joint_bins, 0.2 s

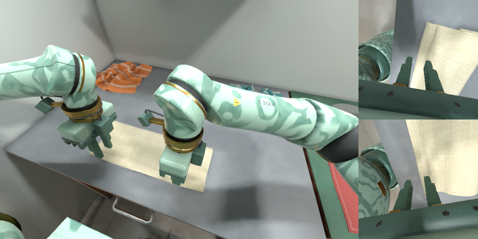R joints 96 0 -79 111 -132 127 -24, 336 61 848, -17 -1 -98, 98 1 -17, 24. L joints 92 73 -70 143 145 -125 24, 336 277 847, -17 1 -99, 99 -1 -17, 24. Torso joints 164. Base. Head 18 50. Camera 223 24 1190, 61 20 -77, 31 -95 0

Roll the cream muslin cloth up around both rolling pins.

134 135 130 134 133 129 120 56 132 123 129 126 129 127 132 56 128 128 128 128 128 128
